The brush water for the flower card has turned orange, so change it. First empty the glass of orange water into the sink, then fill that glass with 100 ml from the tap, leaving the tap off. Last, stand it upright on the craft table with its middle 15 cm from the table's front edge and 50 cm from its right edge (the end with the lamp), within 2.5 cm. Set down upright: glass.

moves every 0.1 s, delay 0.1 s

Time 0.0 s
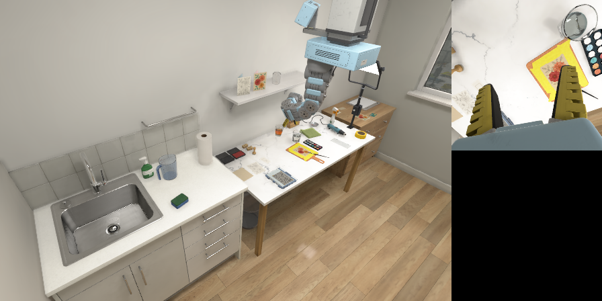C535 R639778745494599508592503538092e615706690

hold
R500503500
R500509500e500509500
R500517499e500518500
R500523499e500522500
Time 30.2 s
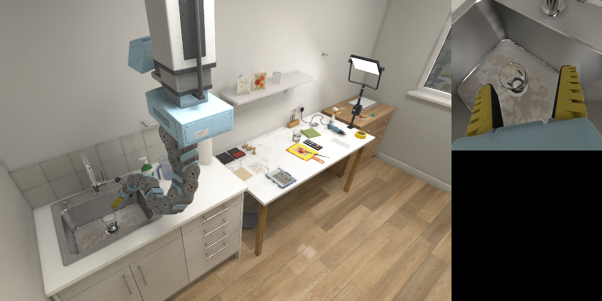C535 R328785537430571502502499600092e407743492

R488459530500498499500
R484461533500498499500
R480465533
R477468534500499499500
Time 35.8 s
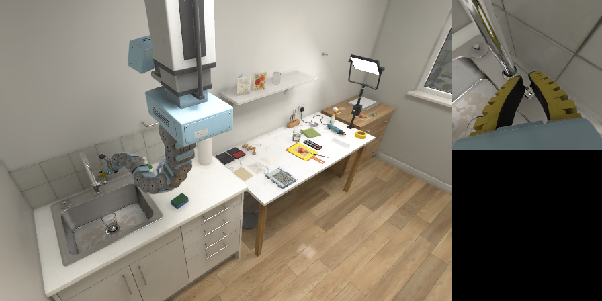C535 R298767566424564511500484599008e388735517

hold
R506504489
R507504487
R507505486
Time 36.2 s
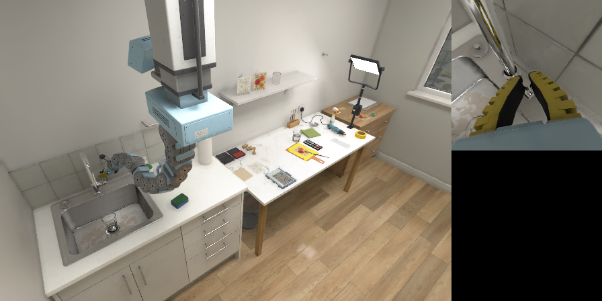C535 R298767566424564511500484599008e388735517

R507505486
R507505487
hold
hold
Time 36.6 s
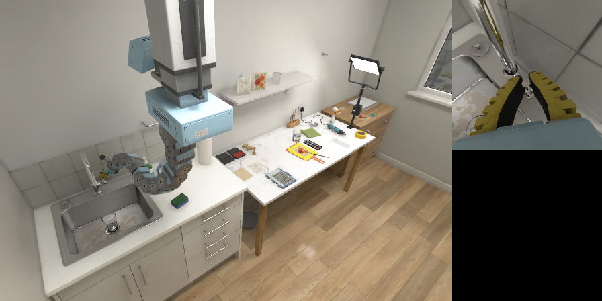C535 R299767565424563511500483599007e388735516

hold
hold
hold
hold
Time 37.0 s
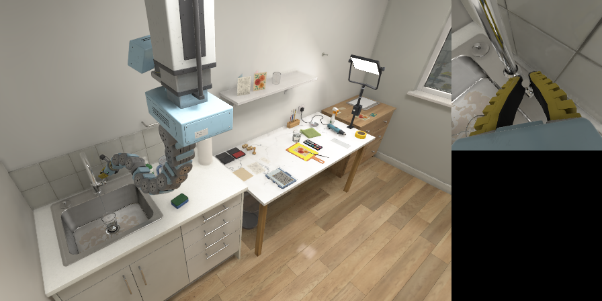C535 R299767565424563511500483599007e388735516

hold
hold
hold
hold
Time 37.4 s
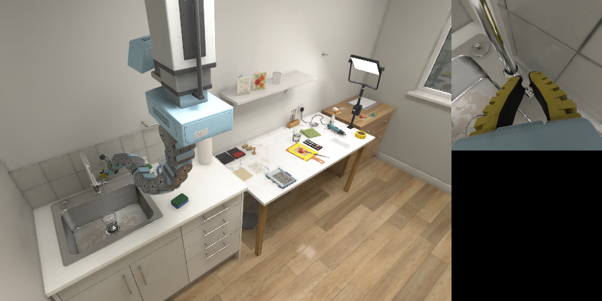C535 R299767565424564511500483599007e388735516

hold
hold
hold
hold
